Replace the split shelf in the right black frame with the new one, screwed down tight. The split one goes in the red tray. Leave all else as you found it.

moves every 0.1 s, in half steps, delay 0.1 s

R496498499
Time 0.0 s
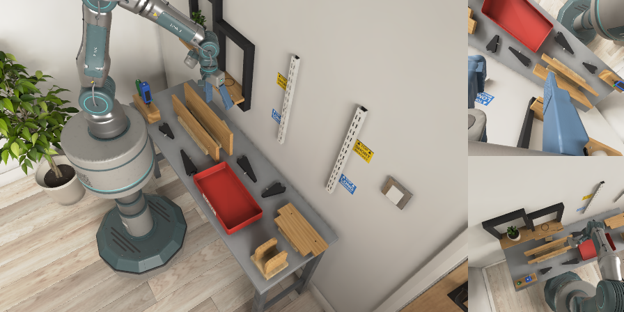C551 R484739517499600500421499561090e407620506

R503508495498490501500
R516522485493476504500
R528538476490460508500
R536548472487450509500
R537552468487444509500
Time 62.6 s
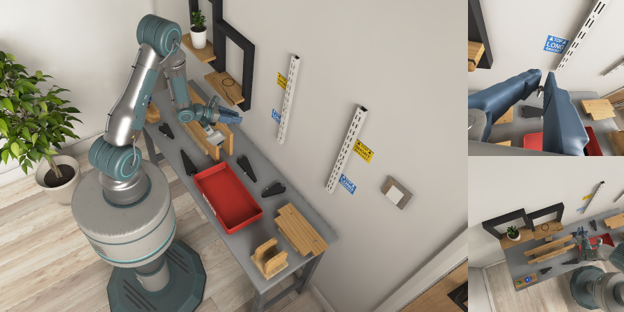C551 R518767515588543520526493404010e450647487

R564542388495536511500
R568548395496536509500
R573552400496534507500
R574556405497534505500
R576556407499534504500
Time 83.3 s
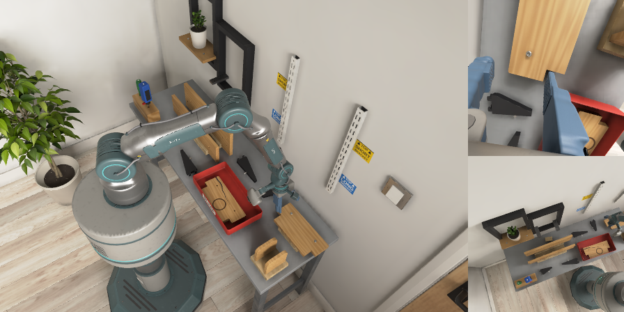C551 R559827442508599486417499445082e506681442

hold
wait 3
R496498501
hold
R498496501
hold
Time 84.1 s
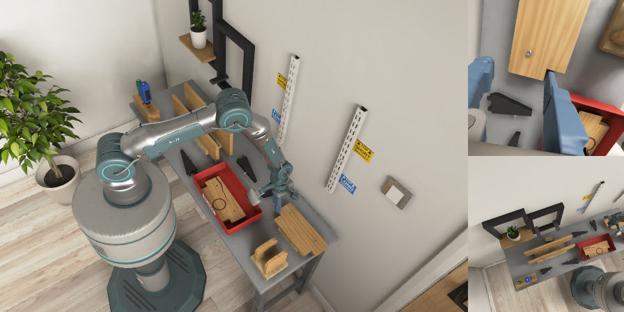C551 R559827443509599486417499445082e506681443

hold
R496510499500500498500
R494524499499498498500
R494534499
R496534501
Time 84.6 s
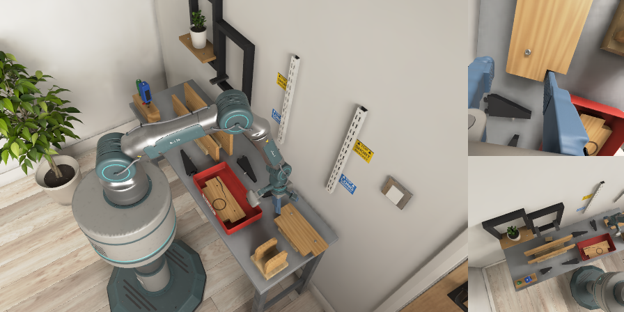C551 R558831443510598485417500444082e507683443

R498530500500500498500
R498526500
R500516498
R502506499
R502500499
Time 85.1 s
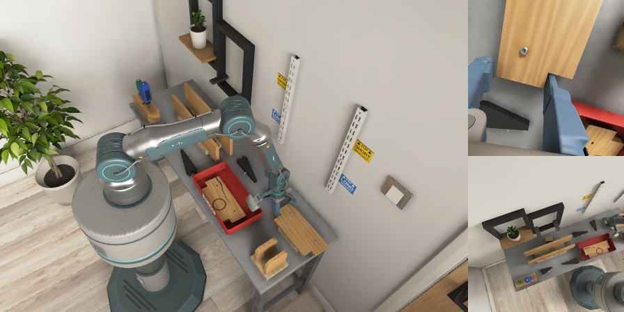C551 R559838443510598485417500444082e509690443

hold
hold
R498496500500500500479
hold
hold
hold
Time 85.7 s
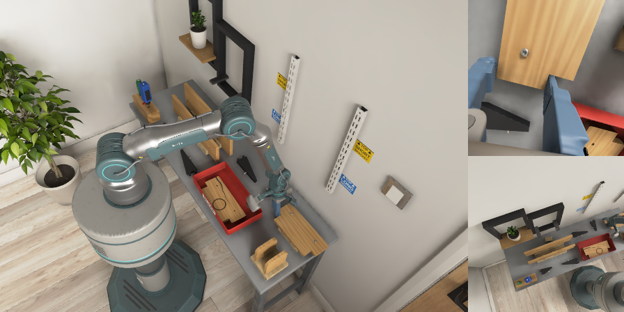C551 R559838443510598485417500444076e509690443

hold
hold
R497490497495500497500
R499482498488500491500
R500474498486500490500
R500470500488500491500
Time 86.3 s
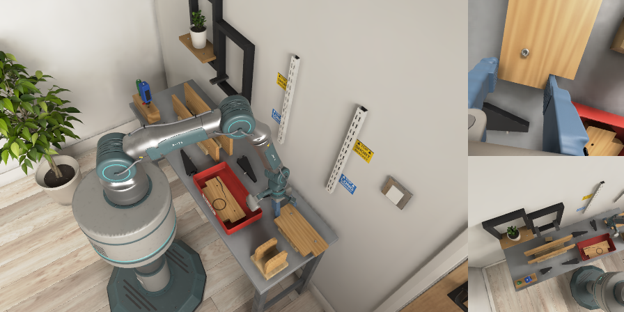C551 R559837442512598482417500444075e508689445

R500462500492500492500
R500454500493500494500
R500454498493500496500
R498462500
R498476500
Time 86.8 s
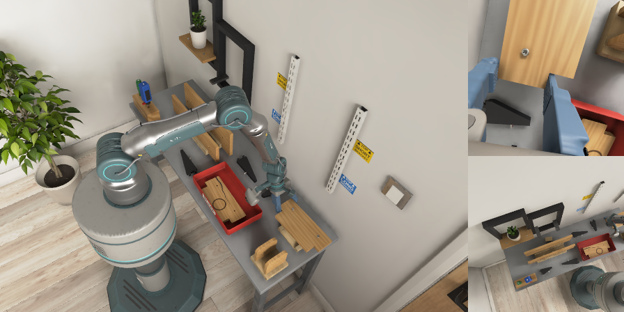C551 R559828442517595475417500444075e505682447

hold
R498494500499500498500
R498496500
hold
R498492500499502498500
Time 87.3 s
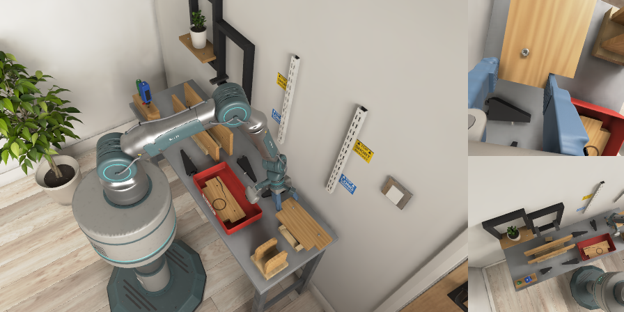C551 R559825442517595474417500444075e504680447

R497470497495514495500
R497446495493528494500
R495420495492544492500
R492408492494554490500
R486420488497560489500
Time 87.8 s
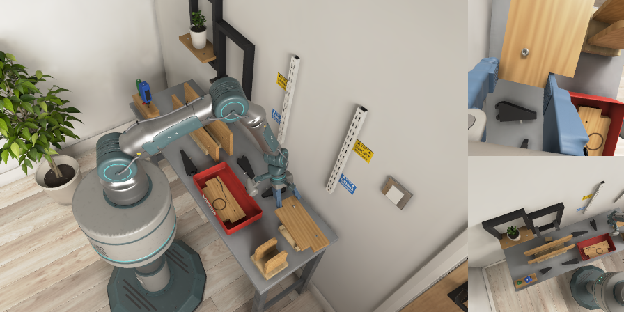C551 R559816441514594468408501462075e502674448

R479442485500562490500
R475466486502562492500
R471480485504560493500
R466494486506560493500
R463502485506560493500
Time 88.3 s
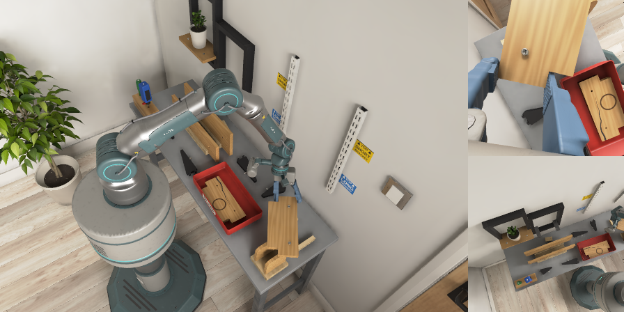C551 R554803438501594465402508519075e498666446

R461512484505560495500
R461516482503560495500
R461522484505560495500
R464522485507560496500
R467520484507560496500
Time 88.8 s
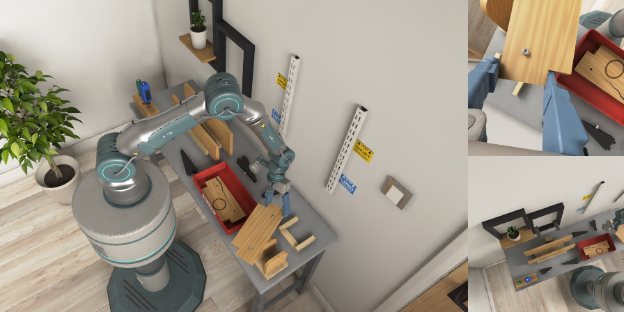C551 R544807434488596473429510570075e499667441

R471518483507562498500
R475514484505562497500
R475516486505562497500
R480512487507564498500
R485510486507564498500
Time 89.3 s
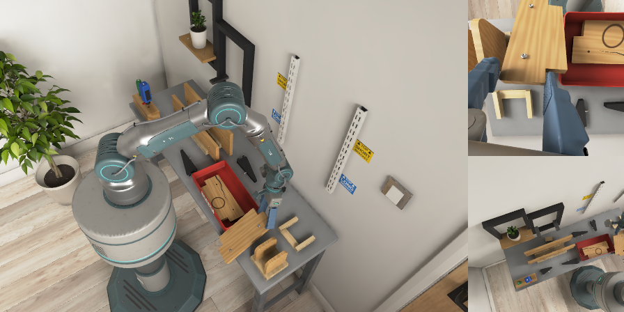C551 R537813430480597488479508598075e501668433

R488510483508564500500
R491508487506548499500
R496502493504522499500
hold
hold
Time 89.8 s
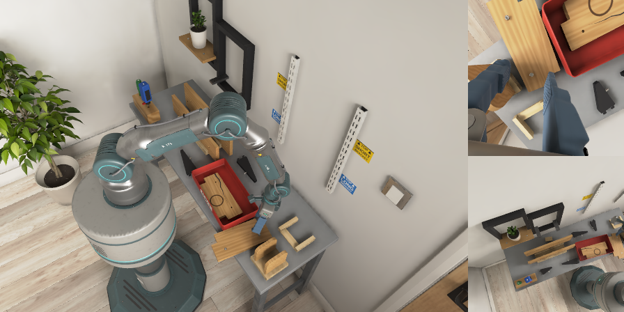C551 R535815427478597504526502597061e502670424

R498498500500500500500
hold
hold
hold
hold
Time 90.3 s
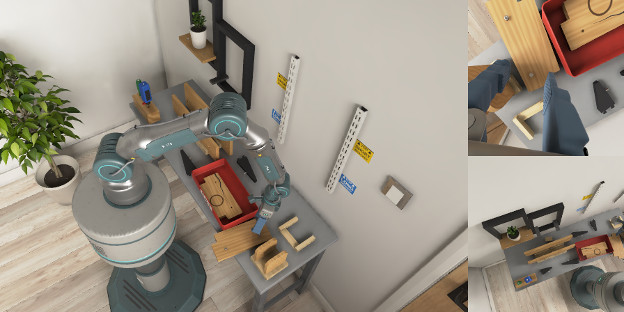C551 R535816427478597504526502597061e502670424

hold
hold
hold
hold
hold
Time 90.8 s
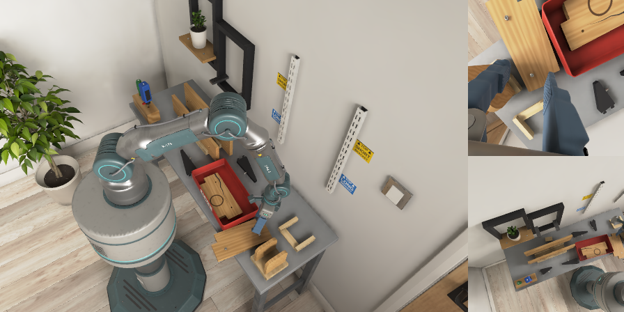C551 R535815427478597504526502597061e502670424

hold
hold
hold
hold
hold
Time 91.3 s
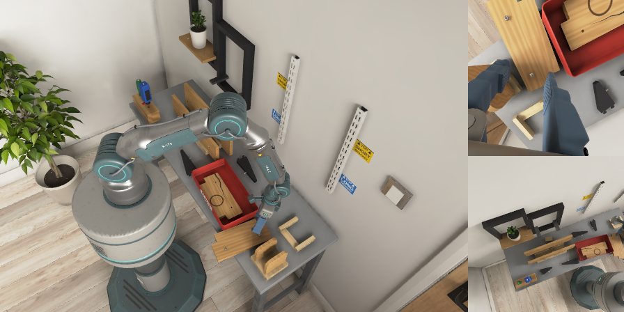C551 R535815427478597504526502597061e502670424

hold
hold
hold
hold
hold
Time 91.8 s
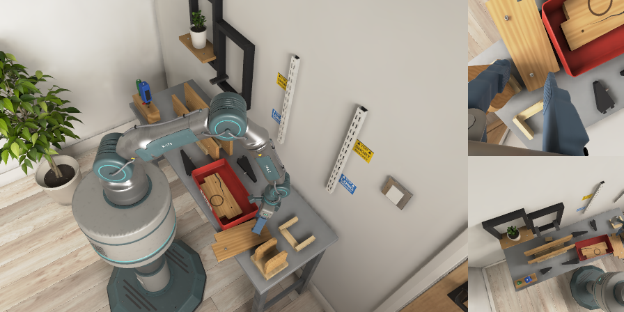C551 R535815427478597504526502597061e502670424

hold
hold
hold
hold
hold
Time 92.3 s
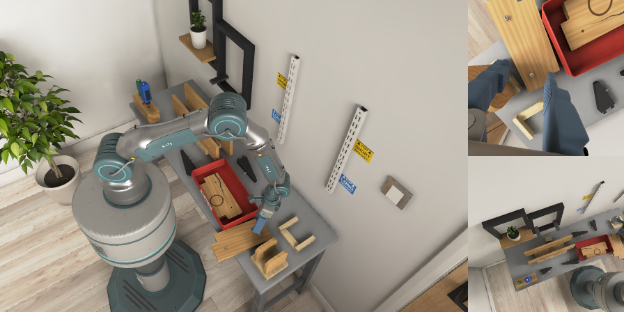C551 R535815427478597504526502597061e502670424

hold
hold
R484498488489494493497
R471500475479490485492
R457500463479486476500
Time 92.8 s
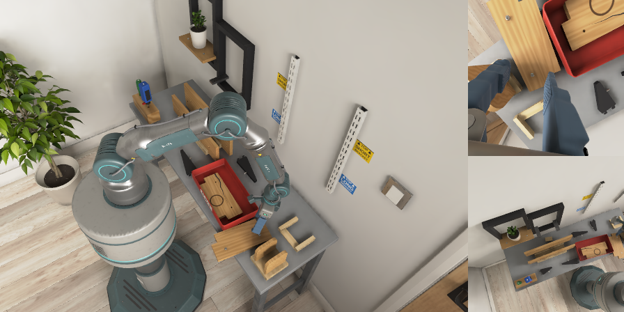C551 R534816426479598501524504597061e502669425

R451502455486488472495
R451502457503500472500
R454500460515512473497
R459496457519518474500
R461494456519522474500
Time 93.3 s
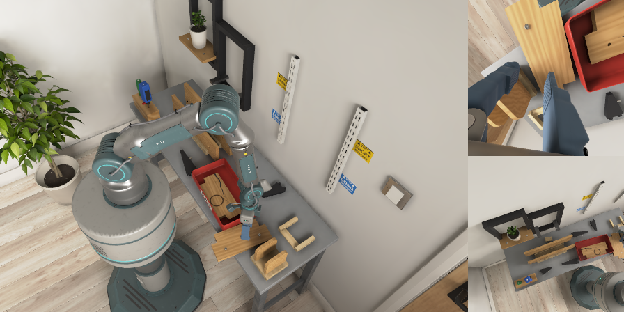C551 R522817415503600495523504597047e497660420

R466492453519524472500
R470488452522522470500
R475486451528512470500
R478484454532502471500
R479484458538498470500
